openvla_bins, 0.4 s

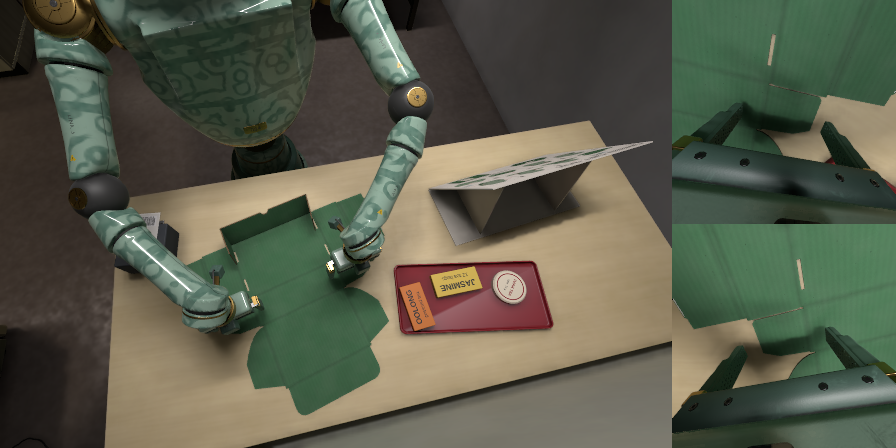R -244 229 782, 0 37 93, 91 -39 16, 110. L 41 111 842, -6 40 91, 90 -37 22, 110. Base. Camera 853, 2 -38 -92

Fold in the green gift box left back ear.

128 134 146 123 118 131 255 121 134 140 128 128 128 255 128 128 128
